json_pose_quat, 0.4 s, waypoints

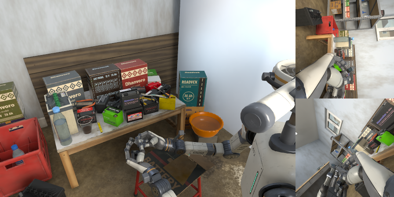R 544 -115 473, 53 83 18, 77 -56 30, 4, tips 16 35 124, 15 62 125, 6 45 63, -10 43 56, -22 42 51. L 551 -93 496, 26 -84 47, -93 -10 34, 23, tips 15 -28 124, 24 -67 125, 6 -65 125, -10 -40 66, -22 -39 59. Camera 300 516 1107, 25 -83 -51, -96 -27 -3
{"right": {"position": [0.544, -0.115, 0.473], "rotation": [0.262, -0.509, -0.389, -0.722], "gripper": 0.004, "thumb": [0.016, 0.035, 0.124], "index": [0.015, 0.062, 0.125], "middle": [0.006, 0.045, 0.063], "ring": [-0.010, 0.043, 0.056], "little": [-0.022, 0.042, 0.051]}, "left": {"position": [0.551, -0.093, 0.496], "rotation": [0.635, 0.467, -0.218, 0.575], "gripper": 0.023, "thumb": [0.015, -0.028, 0.124], "index": [0.024, -0.067, 0.125], "middle": [0.006, -0.065, 0.125], "ring": [-0.010, -0.040, 0.066], "little": [-0.022, -0.039, 0.059]}}

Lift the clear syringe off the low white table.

{"right": {"position": [0.544, -0.115, 0.474], "gripper": 0.000, "thumb": [0.016, 0.042, 0.122], "index": [0.016, 0.055, 0.123], "middle": [0.006, 0.045, 0.064], "ring": [-0.010, 0.042, 0.056], "little": [-0.022, 0.042, 0.052]}, "left": {"gripper": 0.011, "thumb": [0.015, -0.033, 0.124], "index": [0.024, -0.057, 0.126], "middle": [0.006, -0.060, 0.125], "ring": [-0.010, -0.040, 0.065], "little": [-0.021, -0.039, 0.060]}}
